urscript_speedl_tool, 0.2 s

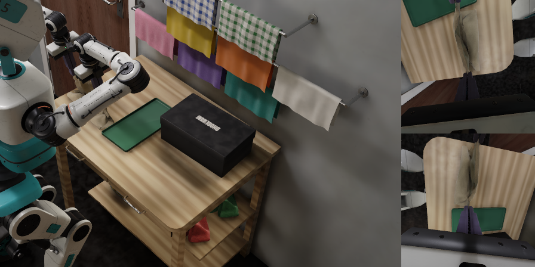R -299 1329 1564, 13 98 13, 72 -18 67, 2. L -431 1339 1707, 13 98 13, -72 18 -67, 2. Base. Camera 1480, 5 70 72, 100 -7 0

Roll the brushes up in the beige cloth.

speedl(in_tool([0.001, -0.135, 0.023, 0.00, 0.00, 0.00]), a=5) # right
rq_move(254) # right
speedl(in_tool([0.002, 0.118, 0.034, -0.05, 0.03, -0.01]), a=5) # left
rq_move(255) # left
set_base([0.000, 0.000, 0.00])
